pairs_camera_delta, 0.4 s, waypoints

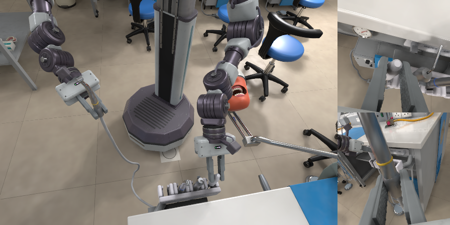R -192 9 540, 67 73 -15, -71 56 -43, 20. L 143 205 559, 8 99 14, -98 10 -14, 20. Camera 1364, 5 -57 -82

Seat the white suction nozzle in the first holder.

R: position x=+0 y=+0 z=+0 grip=-20 | L: position x=-14 y=-36 z=+10 rotation rx=-0.1 ry=+0.0 rz=+0.0 grip=-20
